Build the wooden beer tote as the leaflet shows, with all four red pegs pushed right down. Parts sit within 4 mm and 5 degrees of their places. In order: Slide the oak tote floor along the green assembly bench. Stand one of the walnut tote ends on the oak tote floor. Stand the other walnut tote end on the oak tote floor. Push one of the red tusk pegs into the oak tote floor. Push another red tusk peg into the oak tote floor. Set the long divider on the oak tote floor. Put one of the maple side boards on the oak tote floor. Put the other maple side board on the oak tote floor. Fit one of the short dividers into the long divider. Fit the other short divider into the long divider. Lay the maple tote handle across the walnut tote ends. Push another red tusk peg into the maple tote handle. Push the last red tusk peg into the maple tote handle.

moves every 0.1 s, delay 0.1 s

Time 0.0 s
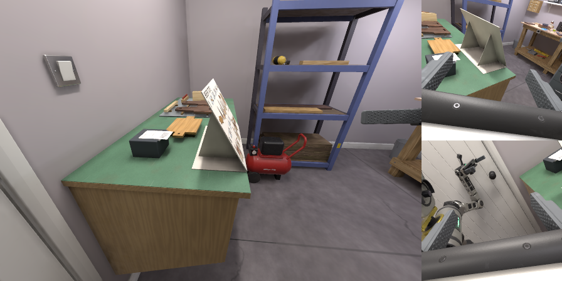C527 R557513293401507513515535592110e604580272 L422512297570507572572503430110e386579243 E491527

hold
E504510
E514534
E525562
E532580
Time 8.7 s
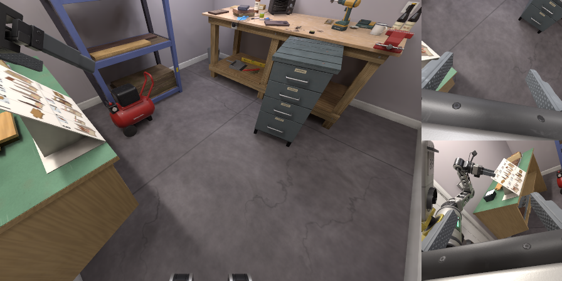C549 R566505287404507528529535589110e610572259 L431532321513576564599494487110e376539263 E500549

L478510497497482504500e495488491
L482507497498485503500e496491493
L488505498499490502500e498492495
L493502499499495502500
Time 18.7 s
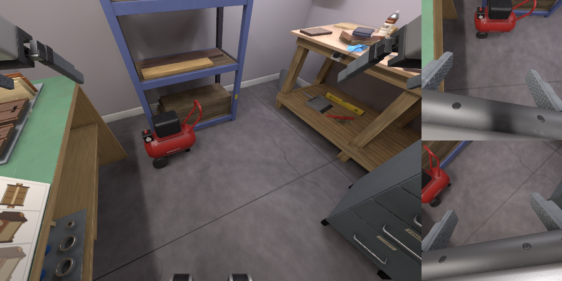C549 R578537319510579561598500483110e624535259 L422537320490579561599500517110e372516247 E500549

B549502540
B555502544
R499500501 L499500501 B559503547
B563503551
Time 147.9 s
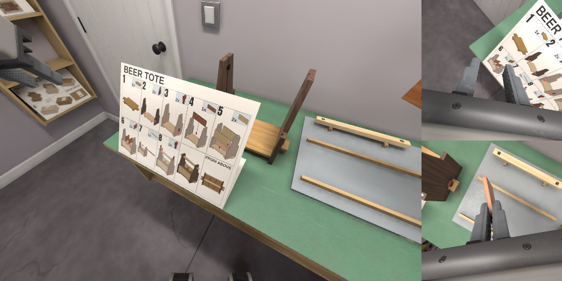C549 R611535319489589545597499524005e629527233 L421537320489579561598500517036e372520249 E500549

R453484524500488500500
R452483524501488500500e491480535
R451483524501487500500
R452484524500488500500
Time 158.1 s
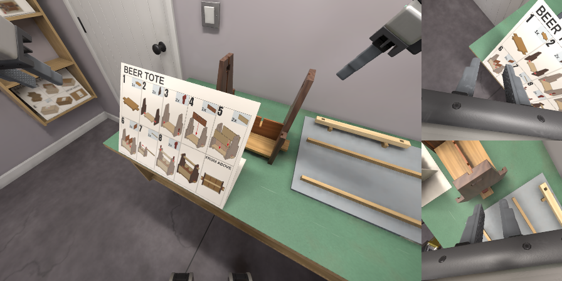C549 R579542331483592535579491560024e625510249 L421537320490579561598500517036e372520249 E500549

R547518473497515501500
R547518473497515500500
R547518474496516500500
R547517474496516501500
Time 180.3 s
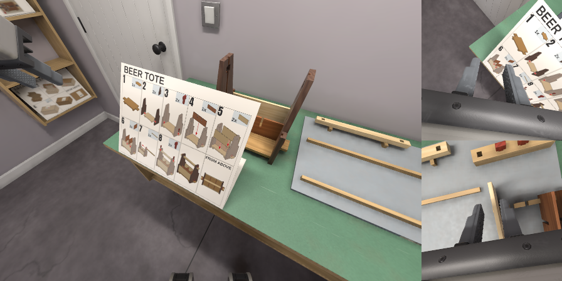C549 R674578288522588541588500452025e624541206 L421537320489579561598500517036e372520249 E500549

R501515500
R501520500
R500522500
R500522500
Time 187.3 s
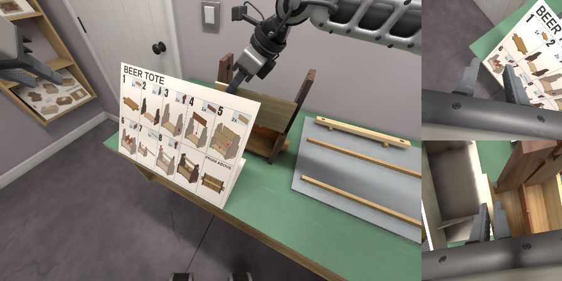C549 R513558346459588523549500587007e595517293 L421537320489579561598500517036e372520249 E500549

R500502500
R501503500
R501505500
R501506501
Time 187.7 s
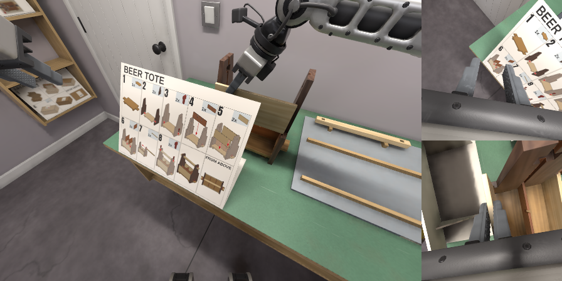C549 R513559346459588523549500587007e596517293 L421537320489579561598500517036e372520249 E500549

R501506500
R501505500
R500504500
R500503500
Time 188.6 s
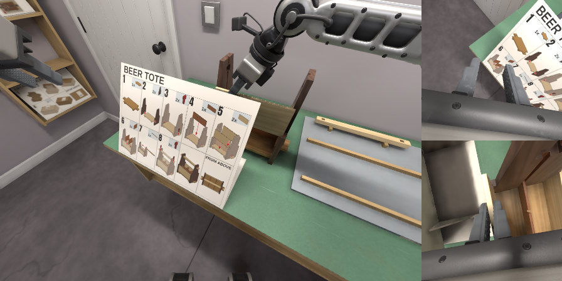C549 R514562346459588523549500587007e596519294 L421537320489579561598500517036e372520249 E500549

R500520500
R500527500
R501531499
R501530499500500499500e500511501
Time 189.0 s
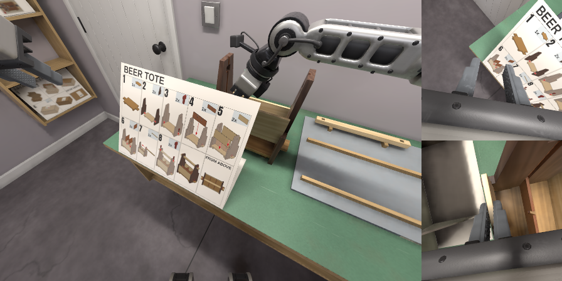C549 R514573346459588523549500587007e597524294 L421537320489579561598500517036e372520249 E500549

R500526500e499506501
R500521500
R501516500
R501512500
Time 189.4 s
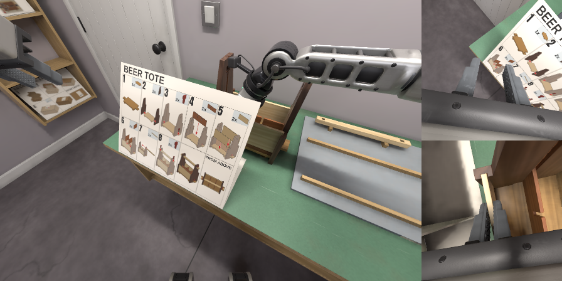C549 R514583346459588523549500587007e596527294 L421537320489579561598500517036e372520249 E500549

R501509500
R500506500
hold
hold
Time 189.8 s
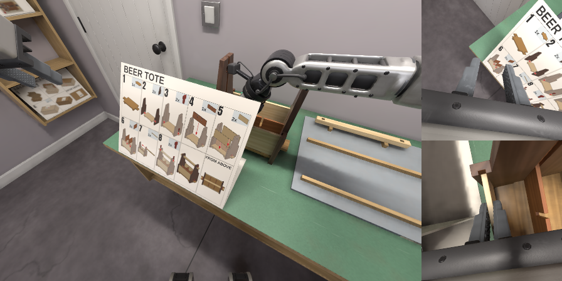C549 R514586346459588523549500587007e596528294 L421536320489579561598500517036e372520249 E500549

hold
R500502500500500500519
hold
hold
hold
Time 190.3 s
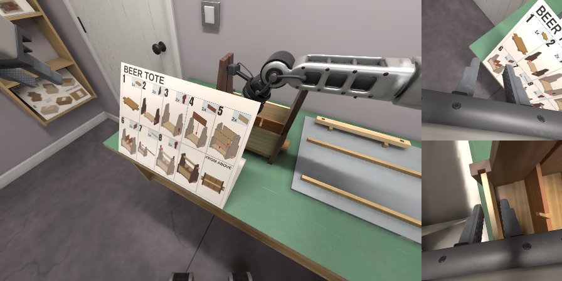C549 R514586346459588523549500587026e596529294 L421537320489579561598500517036e372520249 E500549

hold
hold
R500494500
R500485500
R503476499
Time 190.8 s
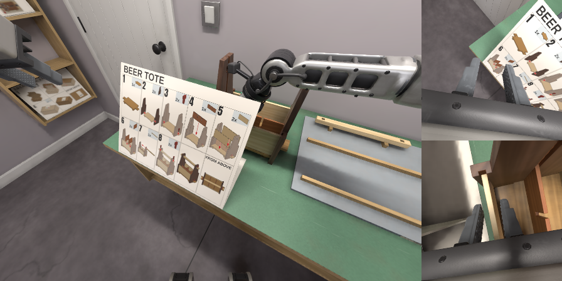C549 R514583346459588523549499587026e596527294 L421537320489579561598500517036e372520249 E500549

R507468499501500499500
R514463498503500498500
R522462496505499497500
R529463493506499496500
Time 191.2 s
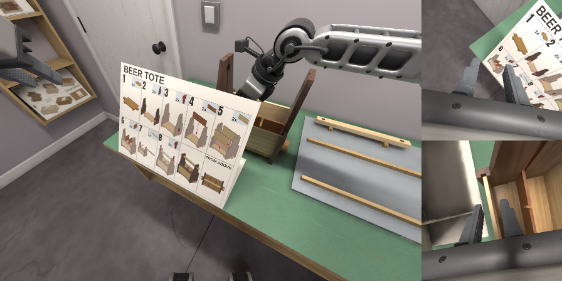C549 R520568345461588527548494587026e601521290 L421537320490579561598500517036e372520249 E500549

R532467488506499495500
R533472482507498494500
R534476477507498494500
R536477473507498494500e527493465
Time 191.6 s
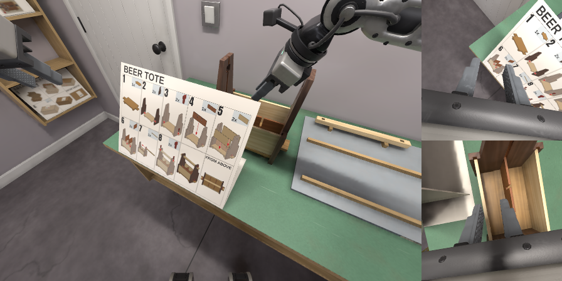C549 R534555338468588536545481587026e612516279 L421537320490579561598500517036e372520249 E500549

R539477470507497494500e527495460
R540480469506499494500
R542484470505501495500
R544492472503505497500
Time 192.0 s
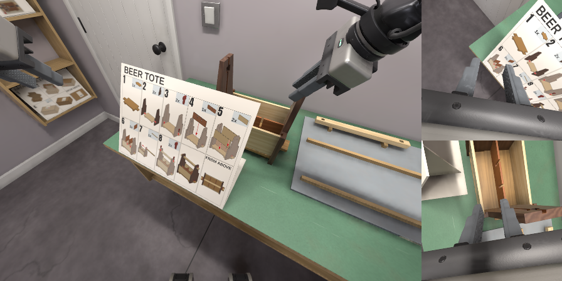C549 R552546324475586544542468585026e623517260 L421537320490579561598500517036e372520249 E500549

R546501474500509499500
R548508476497513500500
R550512476496515502500
R550514476495516503500
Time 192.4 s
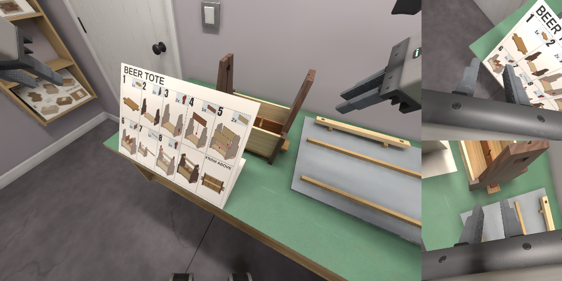C549 R570548315482587547554469578026e628523244 L421537320490579561598500517036e372520249 E500549

R551514476495517503500
R550515477496517502500e496522457
R550515476496517502500
R550514476496517503500
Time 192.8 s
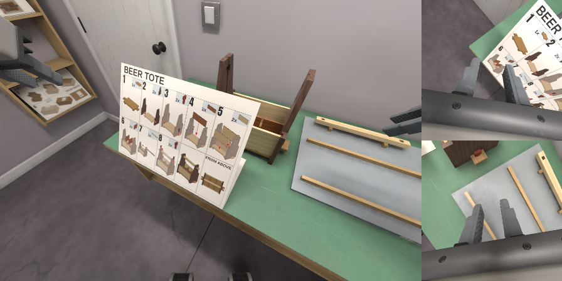C549 R595554302490589545576478561026e628535218 L421537320490579561598500517036e372520249 E500549

R550514476495516503500
R550514476495516502500e489512471
R550514476496517502500e489511476
R550514476496517502500e490508478
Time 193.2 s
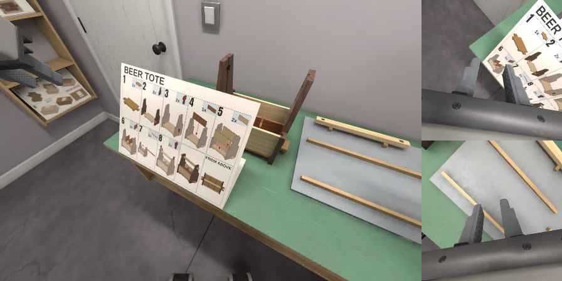C549 R617561292496591541590485542026e623541204 L421537320490579561598500517036e372520249 E500549

R550514476496517502500e491505483
R550513476496516502500e492503485
R549514475496516503500e494501490
R549514475496517503500e496500493
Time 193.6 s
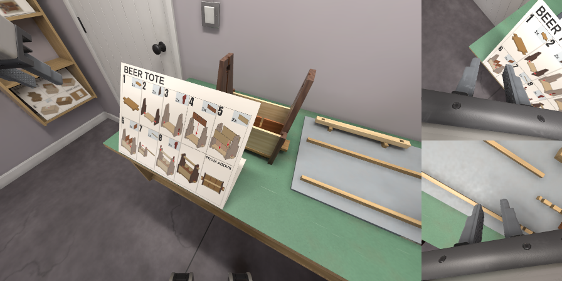C549 R639567281502594535598491519026e619542197 L421537320490579561598500517036e372520249 E500549

R549514476496517502500e498498496
R549514476496516502500e500497499
R549513476496516502500e502496502
R549513476496517502500e504494505
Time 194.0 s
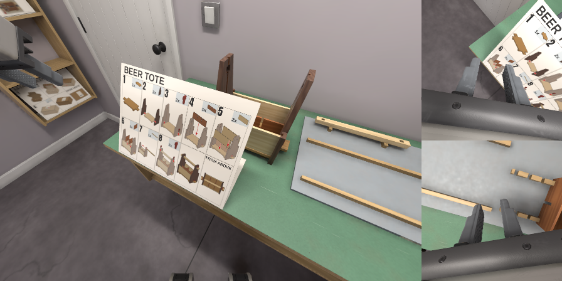C549 R660573270505596529600496494026e619541196 L421537320490579561598500517036e372520249 E500549

R549513476496517502500e506496510
R549513476496517502500
R549514477496516502500
R547513478496515502497
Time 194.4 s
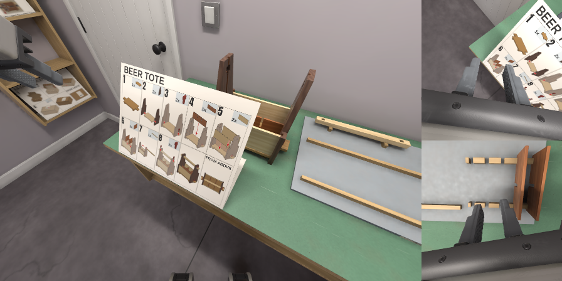C549 R682579259507597521595499469026e623538202 L421537320490579561598500517036e372520249 E500549

R542511481496514502500
R532508485497511501500
R521505491498507500500
R512502496499504499500
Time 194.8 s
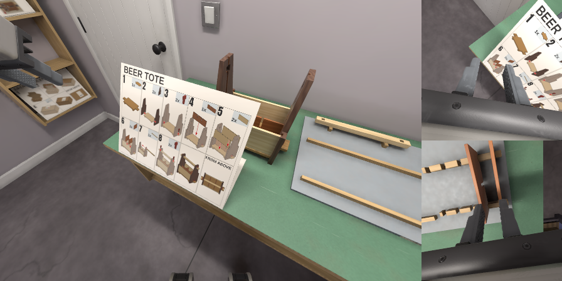C549 R696583251507599516589501454023e627535212 L421537320490579561598500517036e371520249 E500549

hold
hold
hold
R500500500
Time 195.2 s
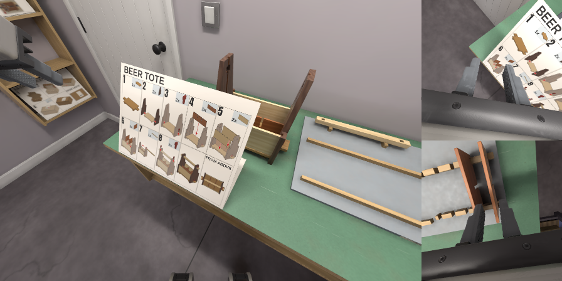C549 R697583251508599515588500453023e627534213 L421537320489579561598500517036e372520249 E500549

R501504500e500503501
R501511501e500506502
R501516501
R501520501
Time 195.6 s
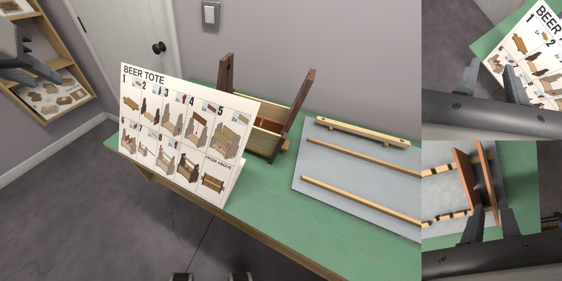C549 R697586251508598515588500453023e627535213 L421537320489579561598500517036e372520249 E500549

R500521500
R500521500
R500517500
R500509500
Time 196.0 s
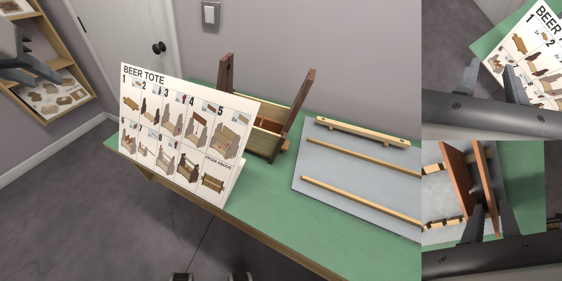C549 R697595251508599515588500453023e627537214 L421537320490579561598500517036e372520249 E500549

R500503500
hold
hold
R500500500500500500483
hold
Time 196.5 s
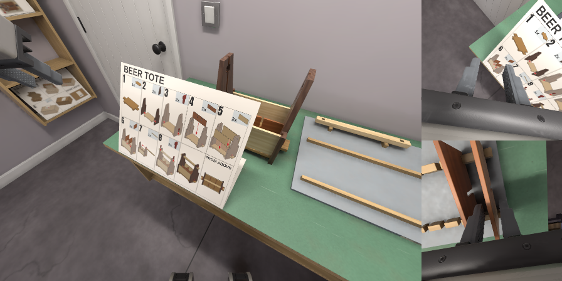C549 R697597251508598515588500453023e627538214 L421537320489579561598500517036e372520249 E500549

hold
hold
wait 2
R500500500500500500490
hold
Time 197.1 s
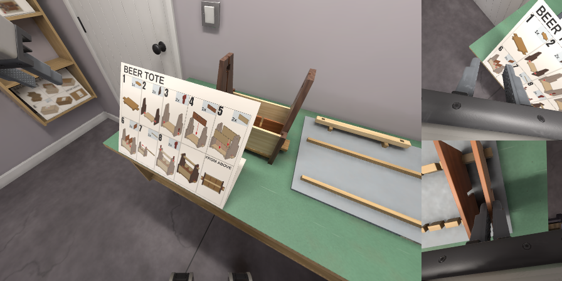C549 R697597251508598515588500453005e627538214 L421537320489579561598500517036e372520249 E500549

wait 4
R500499500
R500497500
R500493500
R500484500
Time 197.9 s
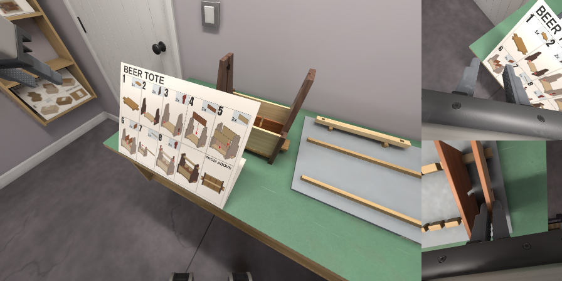C549 R697596251508598515588500453005e627537214 L421537320489579561598500517036e372520249 E500549

R500477500
R499473501
R498471502501499500500e500497499
R494467505503498501500e499499498
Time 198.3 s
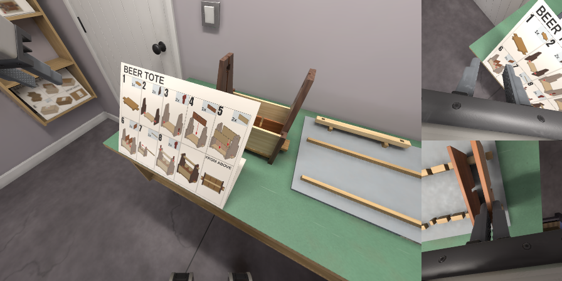C549 R697587251508598515588500453005e627535213 L421537320489579561598500517036e372520249 E500549

R489464508506497502500
R483462513508496502500
R477463516508496502500
R471471517506497502500
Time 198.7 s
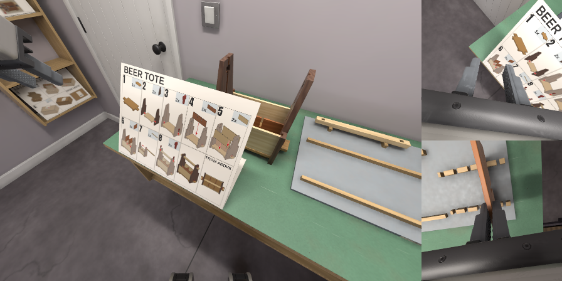C549 R691569256505597525590506458005e626534210 L421537320489579561598500517036e372520249 E500549

R466479518504498502500e496508489
R461484521502499502500
R456486523501499502500
R453486524501499502500e496497489
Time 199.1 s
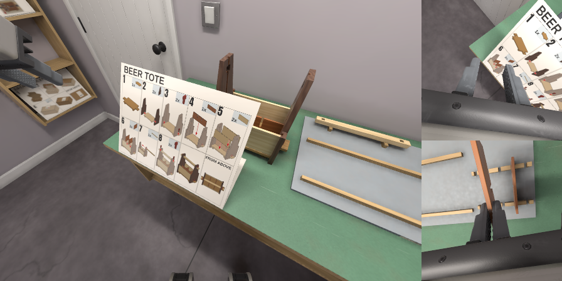C549 R676560264503595530591509460005e624537204 L421537320489579561598500517036e371520249 E500549

R452486524502499502500e497497492
R452486524e500504501
R453486525501499502500
R453486525501498502500
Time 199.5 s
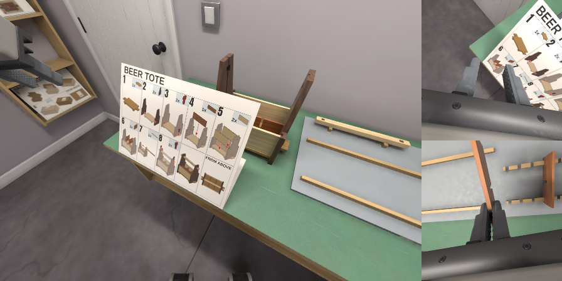C549 R655554275501595531592511461005e623537203 L421537320489579561598500517036e372520249 E500549

R453486525502498501500
R452486524502499501500
R452486524501499502500e507496519
R453486525501499502500e508495524
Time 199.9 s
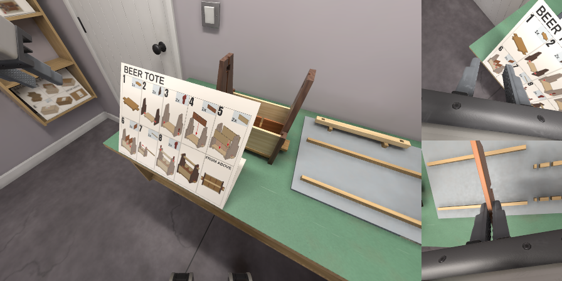C549 R634548285500594533592513463005e625535209 L421537320489579561598500517036e372520249 E500549

R453486525501499502500e508493526
R453485524501498502500
R453485524
R453486524502499501500
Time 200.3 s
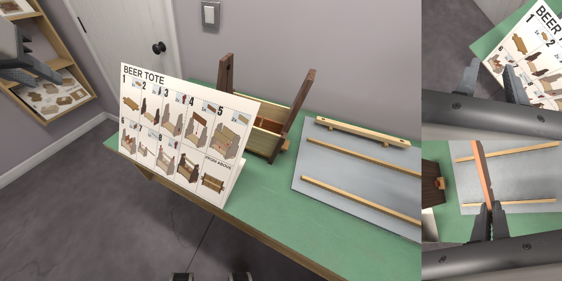C549 R616542295497594534592515465005e628532218 L421537320489579561598500517036e372520249 E500549

R453486523502499501500
R453485523501499502500
R453486524501499502500
R453486524502499501500
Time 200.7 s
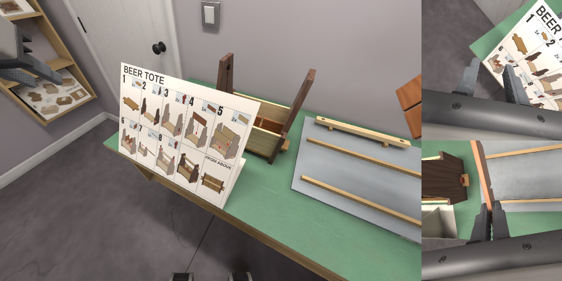C549 R596535305496593536593517467005e629526235 L421537320489579561598500517036e372520249 E500549

R453485523502499501500e489480545
R454485524501499501500e485478544
R454486524501499501500
R454487523501499501500
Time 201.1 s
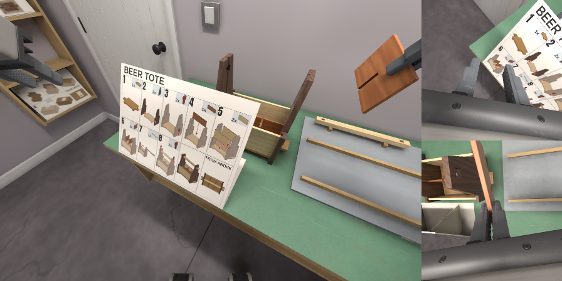C549 R572528317494593537593519468005e622515261 L421537320489579561598500517036e372520249 E500549

R455488523501499501500
R459497524500500500500
R464508524498502499500
R472522524496503498500
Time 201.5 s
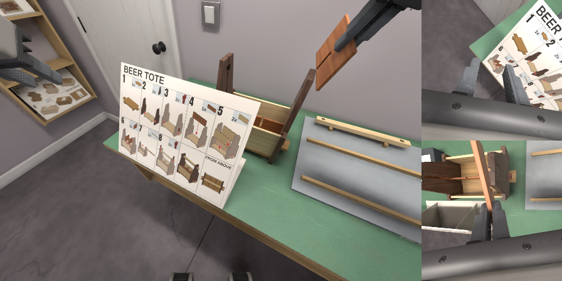C549 R554526327494593537593519468005e611509277 L421536320489579561598500517036e372520249 E500549

R478533524494505497500
R482540524492506497500
R483543524492506496500e477508523
R483542523492505496500e475508522
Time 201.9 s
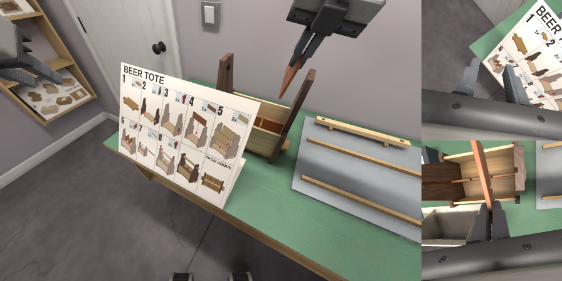C549 R545538337500596528591512461005e603511286 L421536320489579561598500517036e372520249 E500549

R485539520493505496500
R490533515494505497500
R495527510496503498500
R502522503498501499500
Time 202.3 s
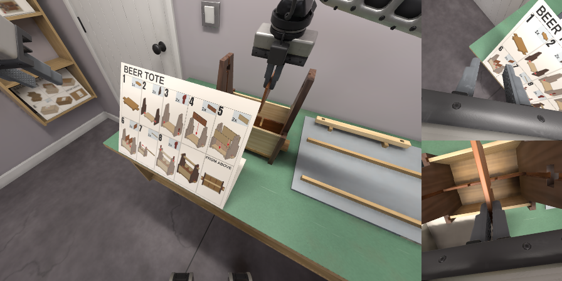C549 R538557346507598516588501452005e592516296 L421537320489579561598500517036e372520249 E500549

R508519497
R509514496
R506509497
R503504498
